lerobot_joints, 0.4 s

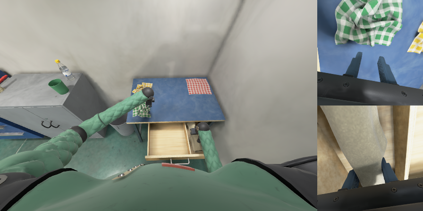R joints -19 10 4 111 11 -82 2, 472 -348 718, 17 0 -98, 3 100 0, 43. L joints 34 28 -59 105 30 -91 -34, 696 47 899, 26 0 -96, 96 -4 26, 37. Torso joints 905. Base. Camera 133 -5 1655, 58 -3 -81, -5 -100 0
{"right_j1.pos": -19.2, "right_j2.pos": 10.3, "right_j3.pos": 3.9, "right_j4.pos": 111.3, "right_j5.pos": 10.9, "right_j6.pos": -82.2, "right_j7.pos": 1.6, "right_grip.pos": 39, "left_j1.pos": 34.2, "left_j2.pos": 27.6, "left_j3.pos": -59.3, "left_j4.pos": 104.9, "left_j5.pos": 29.9, "left_j6.pos": -90.5, "left_j7.pos": -33.5, "left_grip.pos": 33, "t1.pos": 905.4, "forward.pos": 0.0, "left.pos": 0.0, "turn_left.pos": 0.0}

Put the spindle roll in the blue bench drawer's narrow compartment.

{"right_j1.pos": -20.4, "right_j2.pos": 9.5, "right_j3.pos": 4.1, "right_j4.pos": 108.8, "right_j5.pos": 10.5, "right_j6.pos": -71.6, "right_j7.pos": 0.6, "right_grip.pos": 34, "left_j1.pos": 34.2, "left_j2.pos": 27.5, "left_j3.pos": -59.3, "left_j4.pos": 104.6, "left_j5.pos": 29.9, "left_j6.pos": -90.5, "left_j7.pos": -33.6, "left_grip.pos": 33, "t1.pos": 905.1, "forward.pos": 0.0, "left.pos": 0.1, "turn_left.pos": 0.0}
